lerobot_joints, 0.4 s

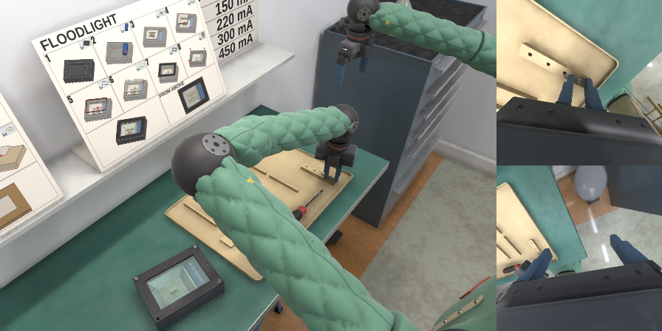R joints 107 59 -86 98 -79 107 -139, 759 -411 235, 0 0 -100, 0 -100 0, 110. L joints 113 8 -109 105 108 -70 26, 623 -189 30, 0 1 -100, -89 -45 0, 21. Torso joints 456. Camera 150 557 863, 56 -48 -68, -67 -75 -2
{"right_j1.pos": 106.9, "right_j2.pos": 59.3, "right_j3.pos": -85.8, "right_j4.pos": 98.0, "right_j5.pos": -78.9, "right_j6.pos": 107.0, "right_j7.pos": -139.3, "right_grip.pos": 100, "left_j1.pos": 112.6, "left_j2.pos": 8.5, "left_j3.pos": -109.0, "left_j4.pos": 104.9, "left_j5.pos": 108.3, "left_j6.pos": -70.5, "left_j7.pos": 26.1, "left_grip.pos": 19, "t1.pos": 455.5}

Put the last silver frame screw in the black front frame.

{"right_j1.pos": 106.9, "right_j2.pos": 59.3, "right_j3.pos": -85.8, "right_j4.pos": 98.0, "right_j5.pos": -78.9, "right_j6.pos": 107.0, "right_j7.pos": -139.3, "right_grip.pos": 100, "left_j1.pos": 112.6, "left_j2.pos": 8.5, "left_j3.pos": -108.9, "left_j4.pos": 104.8, "left_j5.pos": 108.4, "left_j6.pos": -70.5, "left_j7.pos": 26.0, "left_grip.pos": 6, "t1.pos": 455.5}
